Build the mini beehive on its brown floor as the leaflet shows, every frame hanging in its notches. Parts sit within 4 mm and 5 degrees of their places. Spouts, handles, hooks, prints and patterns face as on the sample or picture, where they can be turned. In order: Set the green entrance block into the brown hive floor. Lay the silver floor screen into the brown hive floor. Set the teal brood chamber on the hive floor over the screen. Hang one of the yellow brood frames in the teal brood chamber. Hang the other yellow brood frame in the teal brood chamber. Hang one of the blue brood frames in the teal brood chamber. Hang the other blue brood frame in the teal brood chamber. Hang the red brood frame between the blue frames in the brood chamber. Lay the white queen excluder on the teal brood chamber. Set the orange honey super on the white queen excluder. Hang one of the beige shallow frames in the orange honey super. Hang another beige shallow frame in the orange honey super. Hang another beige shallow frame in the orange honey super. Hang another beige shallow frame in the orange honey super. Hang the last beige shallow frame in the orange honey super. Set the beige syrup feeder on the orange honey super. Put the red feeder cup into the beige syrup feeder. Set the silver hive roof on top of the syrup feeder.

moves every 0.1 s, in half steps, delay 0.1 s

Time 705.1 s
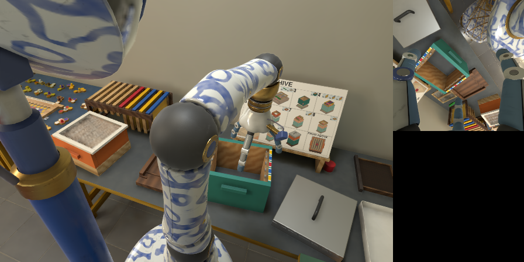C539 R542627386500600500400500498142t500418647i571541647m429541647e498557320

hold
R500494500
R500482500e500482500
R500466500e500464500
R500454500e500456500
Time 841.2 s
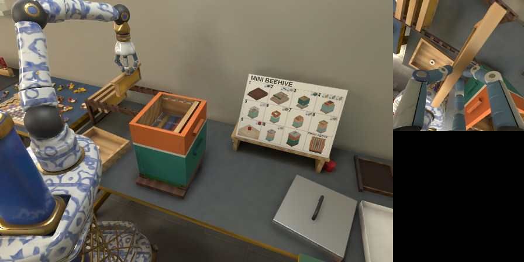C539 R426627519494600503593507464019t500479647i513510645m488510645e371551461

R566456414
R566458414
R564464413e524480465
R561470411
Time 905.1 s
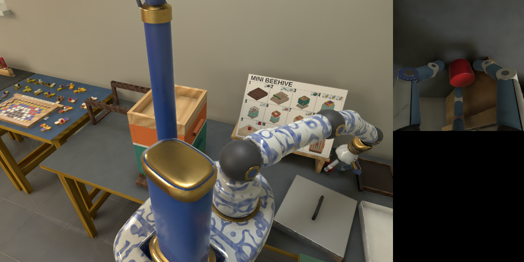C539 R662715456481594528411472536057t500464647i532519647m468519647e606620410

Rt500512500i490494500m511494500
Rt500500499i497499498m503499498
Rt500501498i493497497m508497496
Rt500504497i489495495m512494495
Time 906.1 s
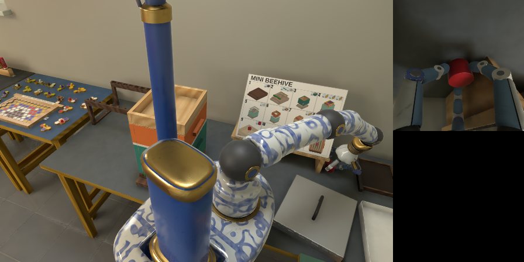C539 R662715456481594528411472536043t500473646i527514646m473514646e606620410

R509484489
R513478480
R515476471
R510476460
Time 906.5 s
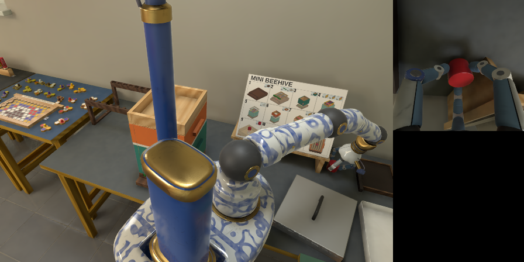C539 R664712453482595527411473536043t500473646i527514646m473514646e607618409

R505474454
R502478458
R503482467i489497497
R502490481
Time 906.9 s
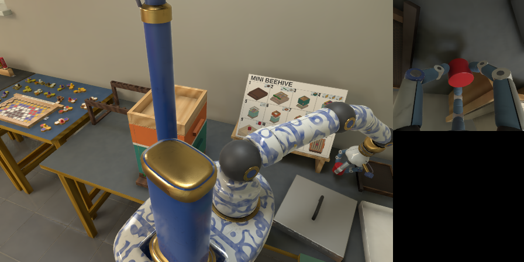C539 R665707443482595527411473536043t500473646i527514646m473514646e608608405

hold
hold
hold
R499480502499498502500
R497456500
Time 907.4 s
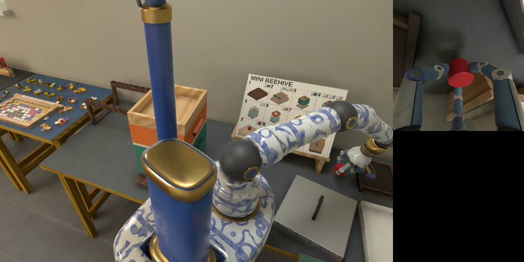C539 R665706442482595527411473536043t500473646i527514646m473514646e608608404

R496426499498496499500
R493404500500492500500e479434504
R487390500500488500500t500505498
R480390500500486500500
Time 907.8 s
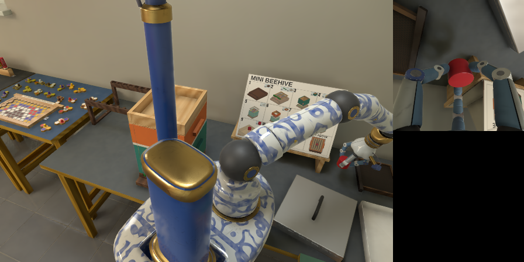C539 R664692442481595526410473533043t500473646i527514646m473514646e606598405

R470392500499486502500
R460394500499484502500
R446402501499484502500
R432412501499484502500
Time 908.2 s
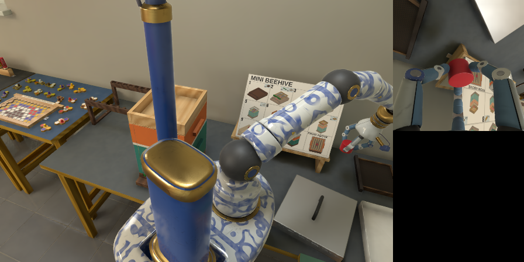C539 R656666442479595524406473522043t500473645i527514646m473514646e596577404

R416426501499484502500
R406442504499484502500
R398458505499484502500e428432495
R391470507500484503500
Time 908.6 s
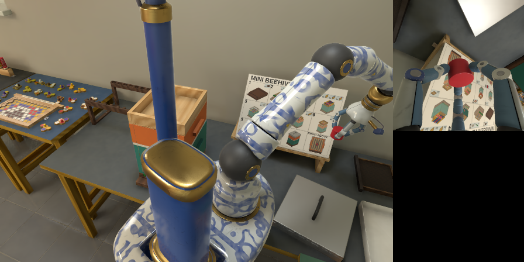C539 R638652443476595521404473512043t500473645i527514646m473514646e581560402

R390478512499484502500
R391482515499484502500
R389482521499484502500
R389482523499484502500
